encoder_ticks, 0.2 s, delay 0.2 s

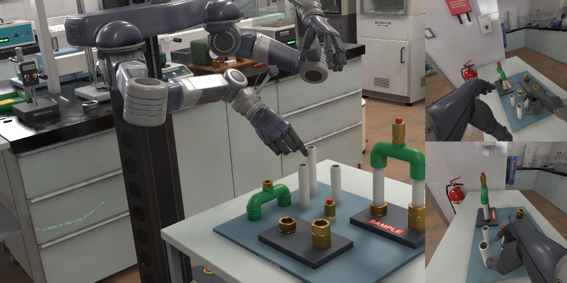R joints 29 85 -102 115 30 -81 144, 497 -31 142, 34 48 -81, 81 -58 0, 25, tips 15 19 125, 15 75 125, 6 44 74, -10 40 66, -21 39 60. L joints 36 71 -38 109 68 -98 47, 473 99 326, -1 -43 -90, -97 21 -9, 96, tips 15 12 123, 21 -106 124, 4 -106 125, -13 -107 122, -28 -104 102. Torso joints 524. Base. Camera 1197 -1114 629, -64 70 -33, 76 65 -10
2375,3014,891,3361,2388,1122,3684,25,15,19,125,15,75,125,6,44,74,-10,40,66,-21,39,60,2461,2859,1616,3290,2824,934,2582,96,15,12,123,21,-106,124,4,-106,125,-13,-107,122,-28,-104,102,524,0,0,2048

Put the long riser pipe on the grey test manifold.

2374,3006,885,3356,2379,1125,3686,25,15,19,125,15,75,125,6,43,74,-10,40,65,-21,39,60,2461,2859,1616,3290,2824,934,2581,96,15,12,123,21,-106,124,4,-106,125,-13,-107,122,-28,-104,102,524,0,0,2048
